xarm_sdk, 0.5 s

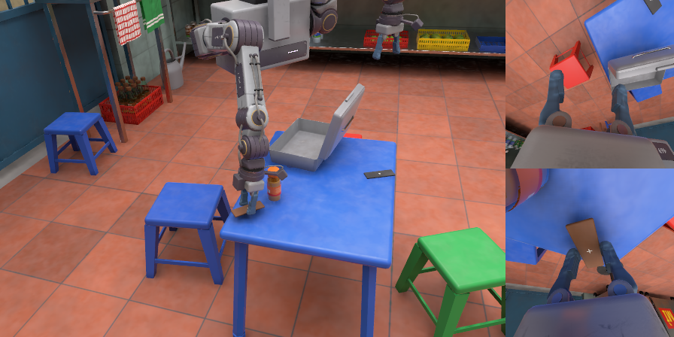R 429 -329 493, -1 -18 -98, 100 -8 0, 30. L 319 263 767, 0 0 -100, 0 -100 0, 72. Base. Camera 1209 -739 1178, -74 41 -54, 51 86 -5
right.set_servo_cartesian([428.6, -329.3, 493.2, 179.9, 10.2, 85.4])
right.set_gripper_position(355)
left.set_servo_cartesian([319.0, 263.4, 766.6, 180.0, 0.0, 0.0])
left.set_gripper_position(850)
base.move(0.0, 0.0, 0.0)

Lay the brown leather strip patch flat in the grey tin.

right.set_servo_cartesian([428.2, -329.7, 515.4, 180.1, 10.2, 85.4])
right.set_gripper_position(298)
base.move(-0.1, -0.3, 0.0)
